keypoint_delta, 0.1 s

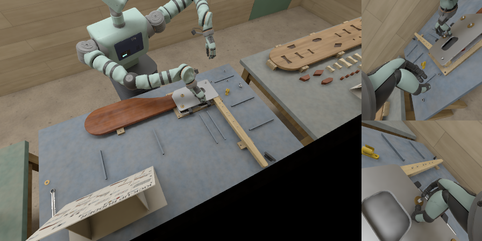R 97 803 627, 10 99 9, 63 0 -77, 15, tips 14 20 90, 14 57 91, 5 38 53. L 161 694 888, 0 100 0, -47 1 88, 12, tips 13 -27 104, 18 -52 105, 3 -51 105. Base. Camera 845, -2 85 52, 100 3 0

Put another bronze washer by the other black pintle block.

R500497501497500502503500496t499496501i499501500m500500500 L500500500498500504502500496t500500500i500500500m500500500 B500500500
